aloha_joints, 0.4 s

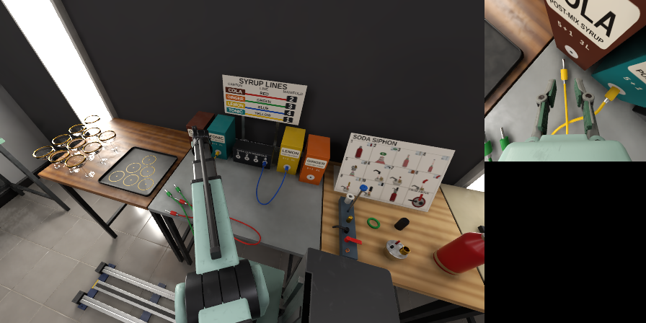R joints 60 83 89 95 8 -51 -16, 453 -646 89, 37 -41 -84, -74 -67 0, 33. Torso joints 714. Base. Head -73 45. Camera -21 92 857, 21 -68 -71, -96 -29 0
[1.047, 1.454, 0.089, 0.095, 0.146, -0.888, -0.271, 0.34, 0.714, 0.000, 0.000, 0.000, -1.277, 0.784]

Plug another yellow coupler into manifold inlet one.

[1.047, 1.432, 0.091, 0.097, 0.168, -0.857, -0.301, 0.34, 0.714, 0.000, 0.000, 0.000, -1.275, 0.783]
